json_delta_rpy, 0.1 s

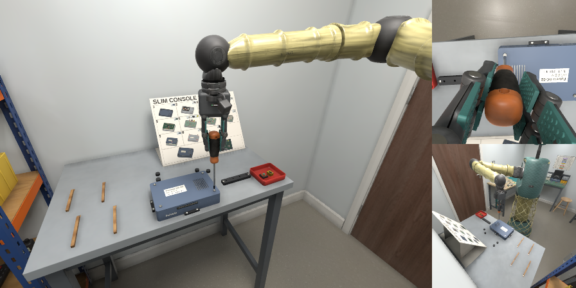R 663 -292 222, 0 -2 -100, 71 70 -1, 30. Base. Camera 329 110 472, 57 -70 -44, -77 -63 1

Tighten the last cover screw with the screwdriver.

{"arm": {"position": {"x": 0.2, "y": 0.7, "z": -0.7}, "rotation": {"roll": 0.0, "pitch": 0.0, "yaw": 10.8}, "grip": 0.19}}
